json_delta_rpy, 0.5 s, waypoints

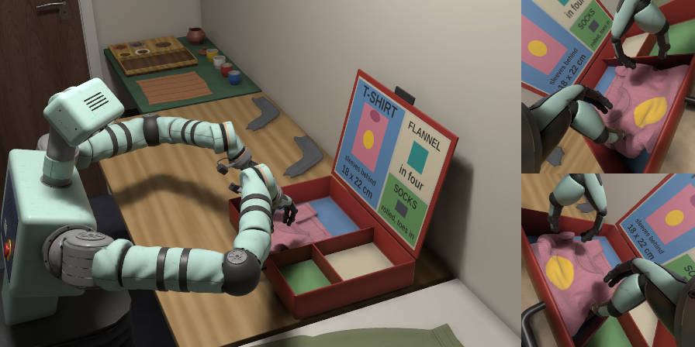R 610 -79 880, -4 5 -100, 92 39 -2, 40, tips 13 13 104, 18 66 105, 3 66 105. L 611 46 882, -4 -4 -100, -92 38 3, 41, tips 13 -12 104, 17 -66 106, 4 -66 105. Base. Camera 44 -1393 1882, 32 80 -51, 93 -38 -2

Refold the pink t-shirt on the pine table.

{"right": {"position": {"x": 69.9, "y": 4.2, "z": 15.4}, "rotation": {"roll": -0.2, "pitch": 2.1, "yaw": 0.2}, "grip": 0.51, "thumb": {"thumb_x": -0.1, "thumb_y": 0.1, "thumb_z": 0.0}, "index": {"index_x": 0.2, "index_y": 0.6, "index_z": 0.7}, "middle": {"middle_x": 0.0, "middle_y": -0.1, "middle_z": -0.4}}, "left": {"position": {"x": 70.4, "y": 8.8, "z": 15.6}, "rotation": {"roll": 0.2, "pitch": 1.7, "yaw": -0.1}, "thumb": {"thumb_x": 0.1, "thumb_y": 0.2, "thumb_z": 0.2}, "index": {"index_x": 0.1, "index_y": -0.6, "index_z": 0.0}, "middle": {"middle_x": -0.2, "middle_y": -0.7, "middle_z": 0.0}}}
